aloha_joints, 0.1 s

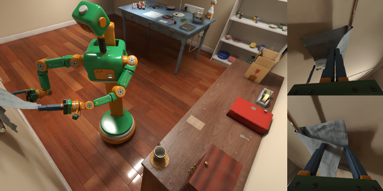R joints 11 89 -81 86 114 101 -86, 324 -524 895, 78 -40 49, 51 -6 -86, 55. L joints 52 -18 -57 53 -14 18 -39, 435 -271 959, 33 -89 31, -11 29 95, 2. Torso joints 642. Camera 908 200 1554, -69 6 -72, 4 100 5
[0.900, -0.320, -0.993, 0.923, -0.252, 0.311, -0.680, 0.02, 0.192, 1.547, -1.418, 1.508, 1.993, 1.758, -1.510, 0.68, 0.642]

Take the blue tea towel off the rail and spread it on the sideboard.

[0.900, -0.320, -0.993, 0.923, -0.252, 0.311, -0.680, 0.00, 0.192, 1.549, -1.418, 1.507, 1.994, 1.755, -1.508, 0.18, 0.642]
